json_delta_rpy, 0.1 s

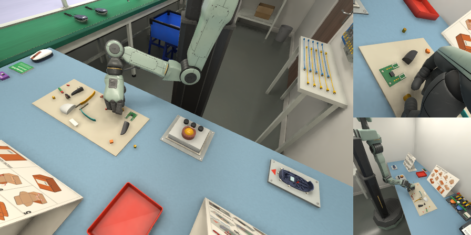R 244 -369 19, 0 0 -100, 100 5 0, 7, tips 22 38 129, 24 75 130, 8 52 90, -13 48 80. Base. Camera 766 -152 621, -64 6 -76, -4 99 11

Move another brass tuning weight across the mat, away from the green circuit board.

{"arm": {"position": {"x": 0.0, "y": 0.1, "z": -1.6}}}
